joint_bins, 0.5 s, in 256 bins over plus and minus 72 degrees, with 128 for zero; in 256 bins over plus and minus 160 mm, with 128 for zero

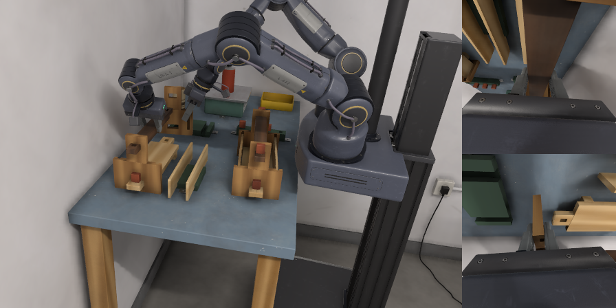R joints -11 55 10 91 -65 30 55, 580 -32 108, 39 9 -92, -21 98 0, 16. L joints 19 55 19 65 -4 61 -91, 610 186 149, 4 -52 -85, 100 9 0, 36. Torso joints 590. Base. Camera 128 1218 647, 19 -87 -46, -97 -25 7

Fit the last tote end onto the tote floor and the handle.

118 139 119 123 123 125 150 0 128 128 128 128 128 128 128 1 128 128 128 128
